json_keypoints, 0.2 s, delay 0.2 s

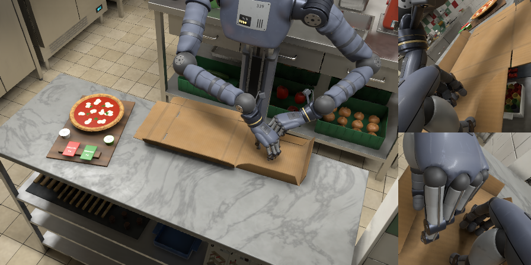R 455 197 18, 0 -1 -100, 19 98 -1, 43, tips 15 18 125, 21 74 125, 4 77 125, -12 77 122, -28 79 110. L 378 202 31, 21 -31 -93, -50 78 -38, 21, tips 12 -25 123, 15 -77 125, 6 -44 74, -10 -40 66, -21 -39 59. Base. Camera 1467 342 1149, -64 -26 -72, -39 92 1
{"right": {"points": [455.4, 198.1, 137.8, 449.4, 165.6, 18.2, 461.4, 227.6, 17.4], "thumb": [14.8, 17.6, 124.6], "index": [20.8, 74.1, 125.4], "middle": [4.0, 77.5, 125.3], "ring": [-12.4, 76.7, 121.7], "little": [-27.5, 78.9, 109.5]}, "left": {"points": [352.7, 239.5, 141.7, 368.3, 218.2, 22.9, 388.5, 186.5, 38.2], "thumb": [11.7, -24.7, 123.1], "index": [15.4, -77.0, 125.3], "middle": [6.3, -43.6, 74.2], "ring": [-9.9, -40.2, 66.1], "little": [-21.0, -39.0, 59.3]}, "base": [0.0, 0.0, 0.000]}

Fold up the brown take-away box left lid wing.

{"right": {"points": [457.5, 200.3, 119.3, 449.5, 158.2, 1.4, 463.3, 229.5, -2.5], "thumb": [14.8, 17.0, 124.9], "index": [22.0, 88.9, 125.5], "middle": [3.8, 80.7, 126.3]}, "left": {"points": [356.6, 240.8, 130.0, 366.3, 226.7, 7.5, 396.2, 179.9, 29.9], "thumb": [17.4, -4.8, 124.8], "index": [15.4, -77.1, 125.3], "middle": [6.3, -43.6, 74.3], "ring": [-10.0, -40.4, 66.7], "little": [-21.5, -39.1, 59.2]}}
